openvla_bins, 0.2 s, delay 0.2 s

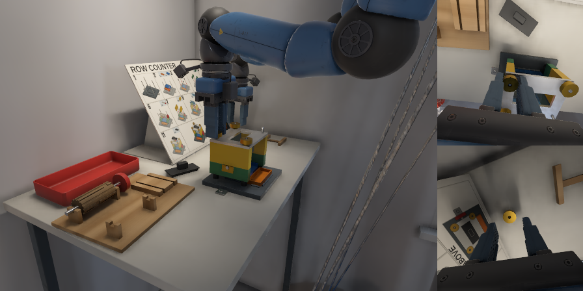R 65 -89 1020, -2 94 34, 80 22 -56, 43. L -6 -34 663, -1 94 34, 52 -28 80, 25. Base. Camera 326, 2 -94 -34

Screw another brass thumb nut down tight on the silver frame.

128 128 128 128 128 128 116 128 128 128 128 128 128 96 128 128 128
